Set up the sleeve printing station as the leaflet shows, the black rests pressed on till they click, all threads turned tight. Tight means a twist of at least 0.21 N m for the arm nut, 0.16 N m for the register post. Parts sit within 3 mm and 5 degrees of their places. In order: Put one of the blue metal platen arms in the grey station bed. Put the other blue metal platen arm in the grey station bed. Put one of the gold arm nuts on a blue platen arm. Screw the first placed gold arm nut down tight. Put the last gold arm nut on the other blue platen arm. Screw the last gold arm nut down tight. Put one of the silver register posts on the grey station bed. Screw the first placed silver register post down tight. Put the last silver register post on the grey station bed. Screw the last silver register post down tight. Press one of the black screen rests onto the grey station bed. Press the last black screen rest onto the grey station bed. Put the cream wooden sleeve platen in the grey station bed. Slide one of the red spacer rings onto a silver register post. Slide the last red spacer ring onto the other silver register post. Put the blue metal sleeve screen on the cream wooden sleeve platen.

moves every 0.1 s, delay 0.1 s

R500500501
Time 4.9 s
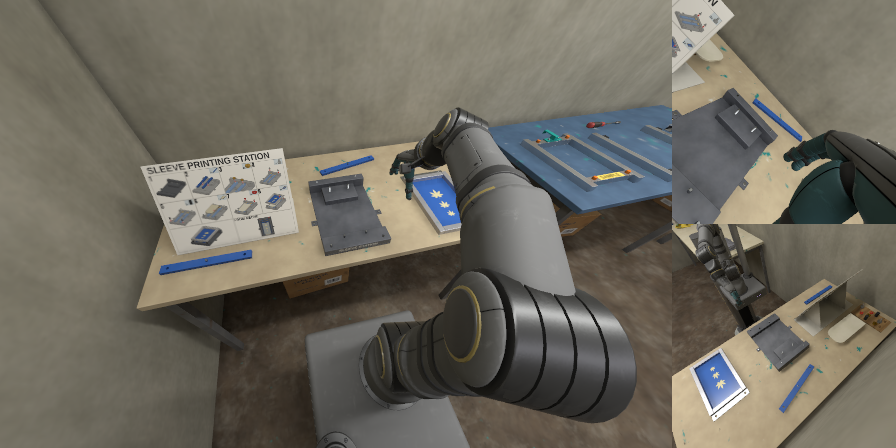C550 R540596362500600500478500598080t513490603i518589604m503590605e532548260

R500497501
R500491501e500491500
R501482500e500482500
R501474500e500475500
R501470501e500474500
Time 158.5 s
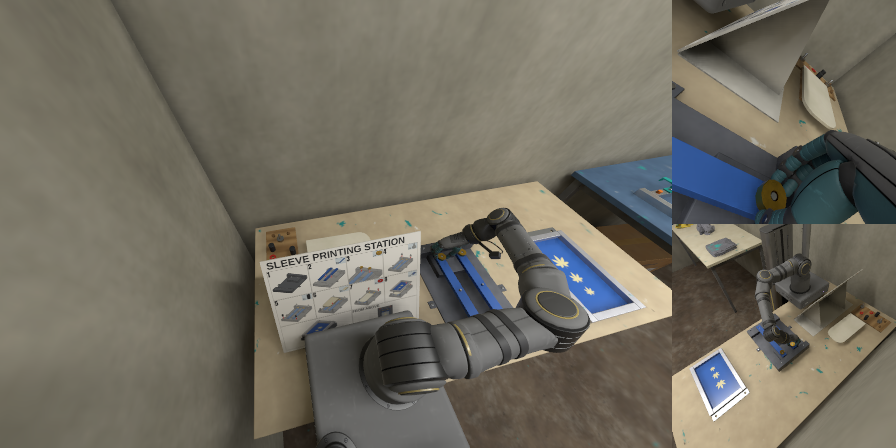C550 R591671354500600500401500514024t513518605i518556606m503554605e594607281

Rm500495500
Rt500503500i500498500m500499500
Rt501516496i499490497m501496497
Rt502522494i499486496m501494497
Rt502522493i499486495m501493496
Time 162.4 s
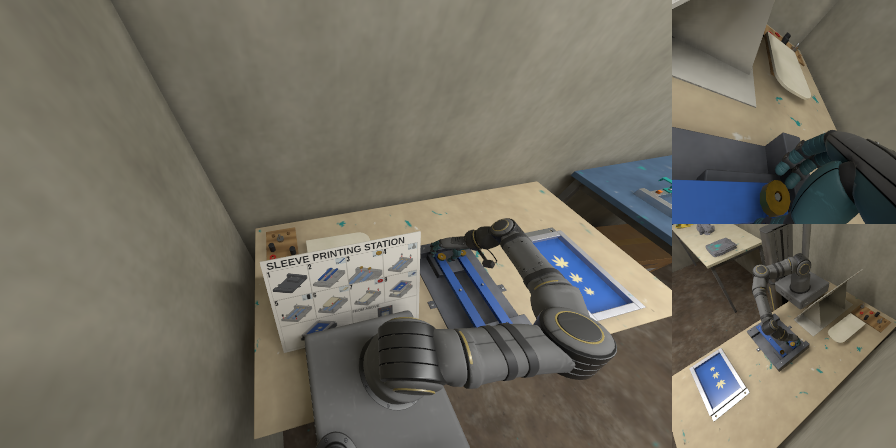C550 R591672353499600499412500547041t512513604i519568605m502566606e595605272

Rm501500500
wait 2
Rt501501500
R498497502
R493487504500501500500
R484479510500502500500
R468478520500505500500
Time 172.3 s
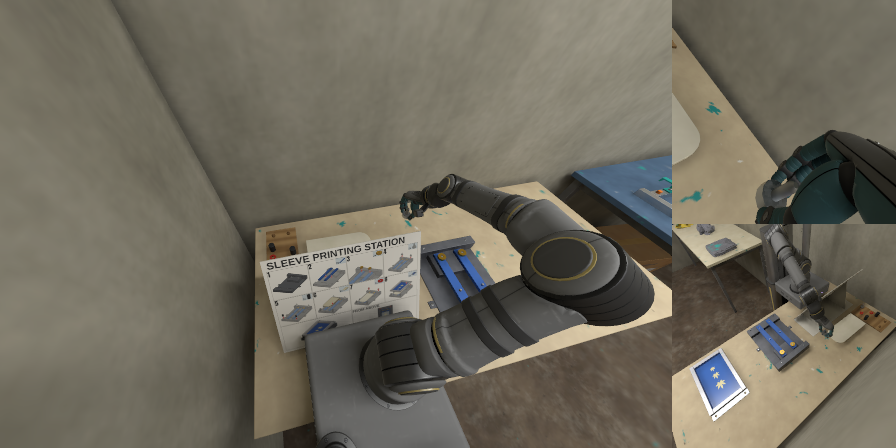C550 R560640375499600501464499593020t513521604i518555605m503553605e571563279

R573524497
R572528497
R570530497
R566530497500499499500
R560529497
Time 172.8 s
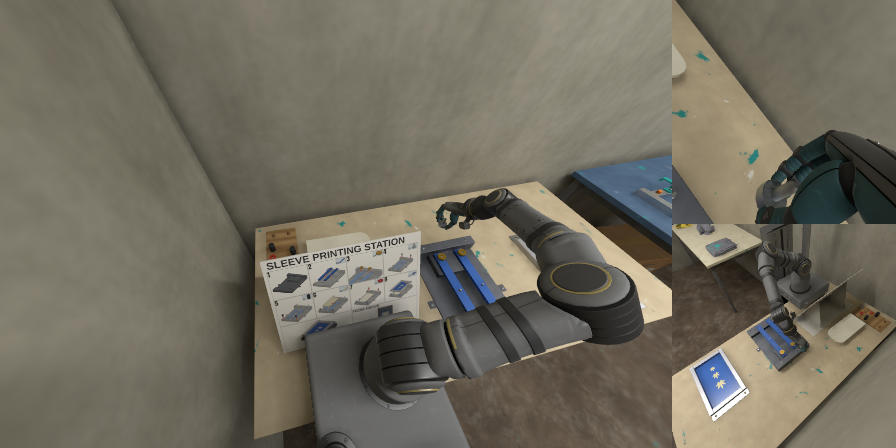C550 R594651373499600500464499593020t513521604i518555605m503553605e585579279

R552526498
R545523498
R533521499
R522520499
R511514500
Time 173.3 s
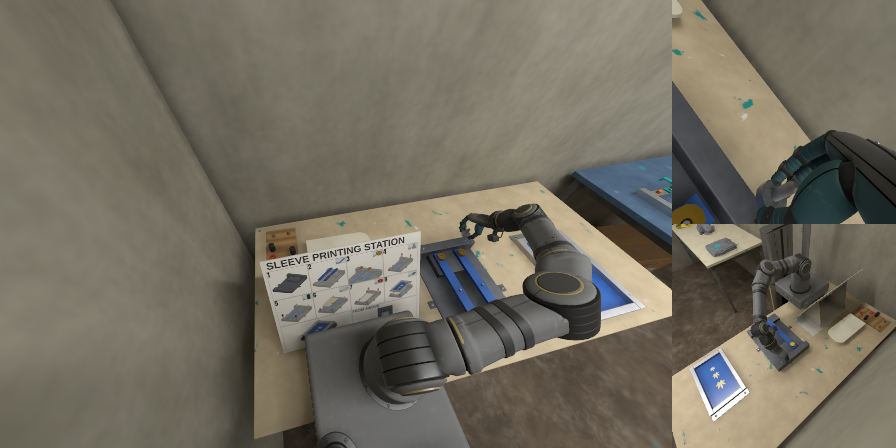C550 R617663372499600500463499593020t513521604i518555605m503553605e591595284

R504507501
hold
hold
Rt502511497
hold
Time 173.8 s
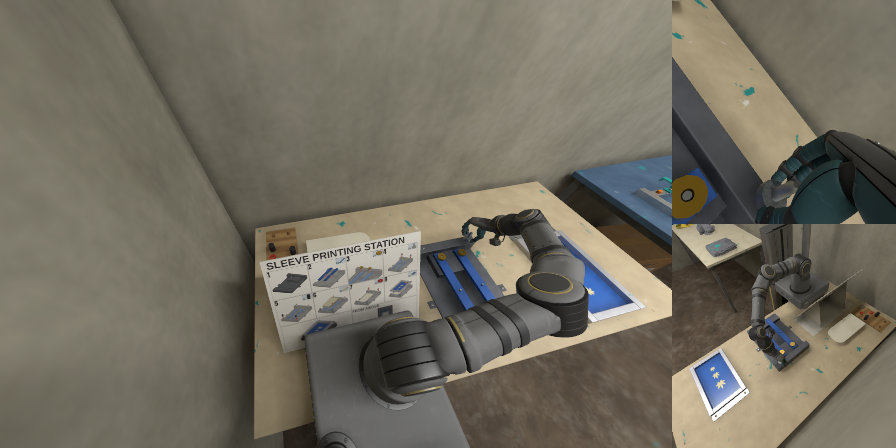C550 R620667372500600500463500593020t513521604i518555605m503553605e591599286

hold
R499499500
R498499500
hold
hold
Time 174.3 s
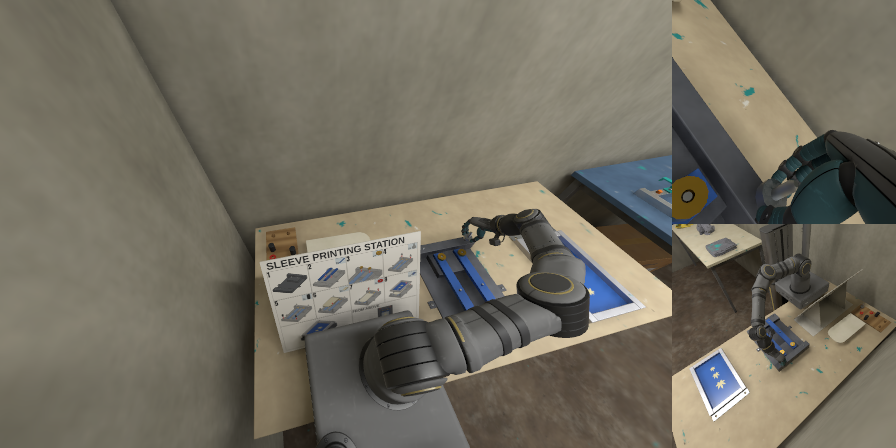C550 R619667372500600500463500593020t514522604i518556605m503553605e591599285

R499499501
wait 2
R500501502
R500504503
R499507502
R499508501
R500507500
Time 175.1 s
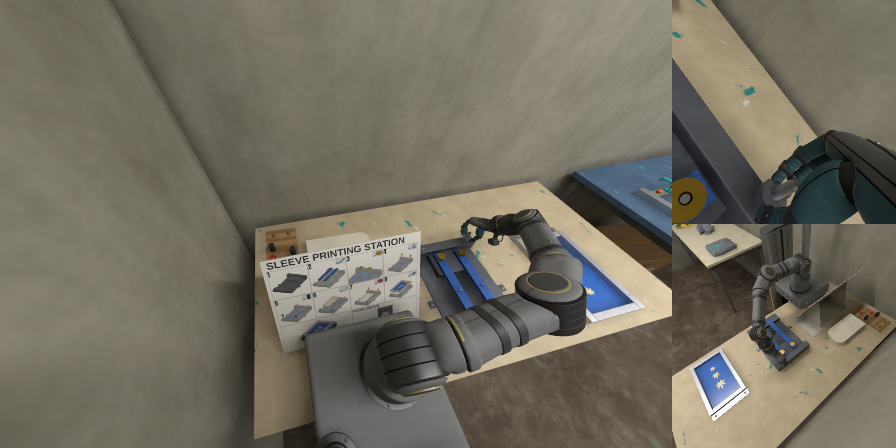C550 R619668373500600500463500593020t514522604i518556605m503553605e591600286

R500505500t500510498
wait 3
R499500501t500505499i500496499m500499500
Rt501500500i500499500m500499500
Rt500499500i500501500m500501500
Rt500499500i500502500m500502500
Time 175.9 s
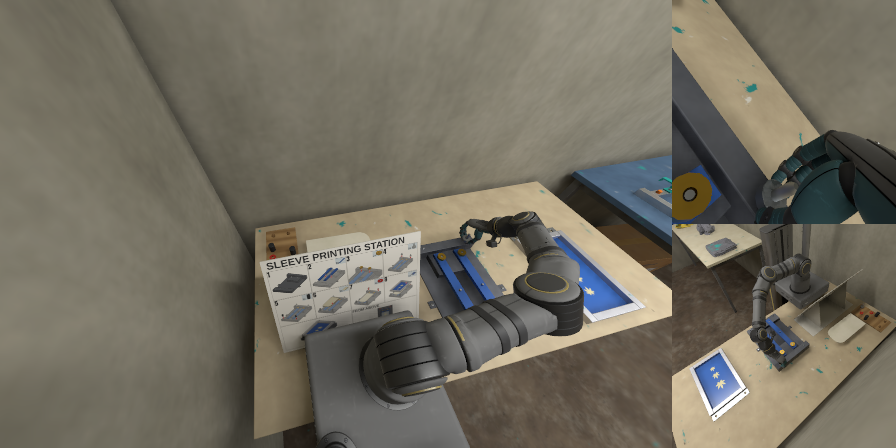C550 R619670373500600500463499593023t513519605i518556605m503553605e591601286

Rt500498500i500503500m500503500
Rt500498500i500503500m500504500
Rt500496500i500503500m500504500
Rt500498500m500505500
Rt500499500i500502500m500505500
Rt500501500
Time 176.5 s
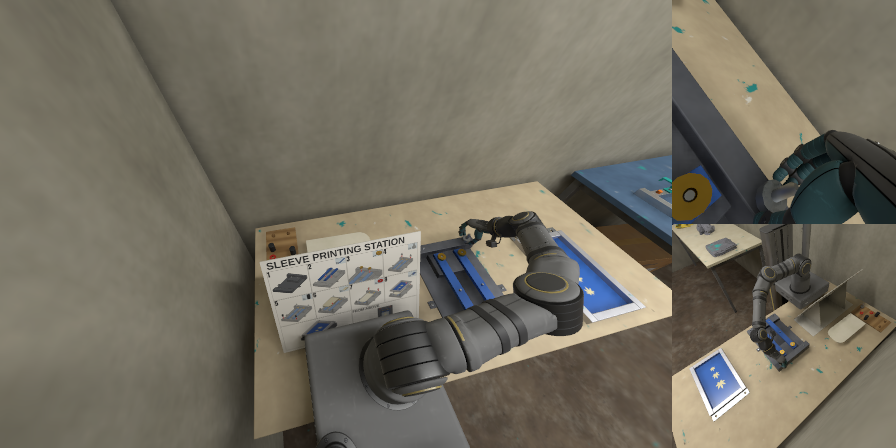C550 R619670373500600500463500593030t513516605i518560605m503558605e591601286

hold
hold
R493500500e501499495
R480500500e501492491
R478499495e501488486
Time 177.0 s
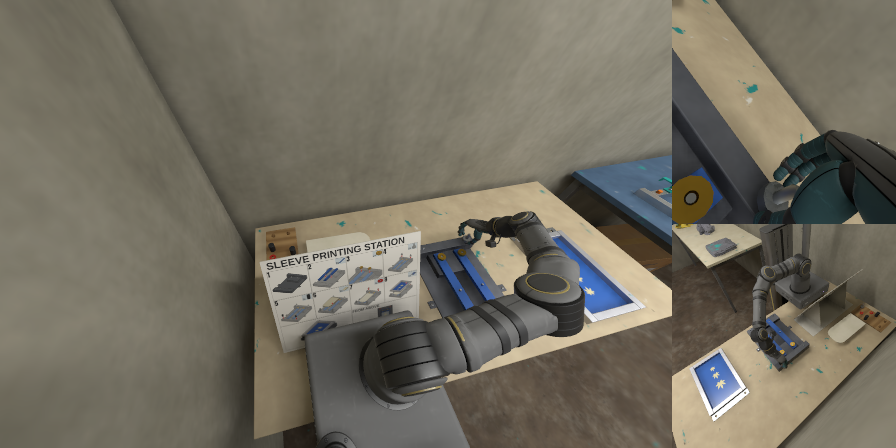C550 R617670373500600500463500593032t513517605i518561605m503562605e591600285

R487499487
R508499486
R528500495
R535500509
R530501519
